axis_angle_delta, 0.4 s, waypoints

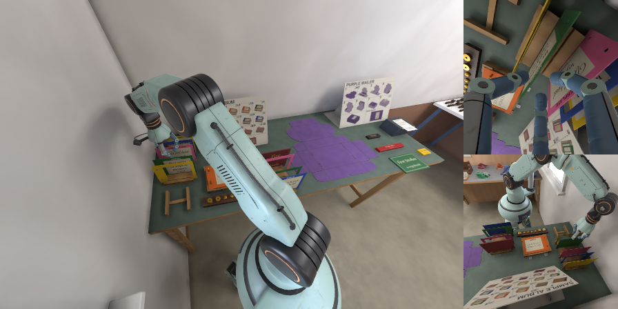R 578 38 186, -13 -4 -99, 83 -56 -8, 31, tips 0 -26 147, 19 11 147, -19 11 146. Base. Head -43 50. Camera 27 157 731, 47 -45 -76, -69 -73 0

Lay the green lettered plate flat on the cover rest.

position: -0.1 0.0 -0.3; rotation: 0.35 -0.72 0.60 0.2; gripper: 1.6; thumb: 0.0 0.4 0.0; index: 0.0 0.0 0.0; middle: 0.0 0.0 0.0
head: 0.1 0.0
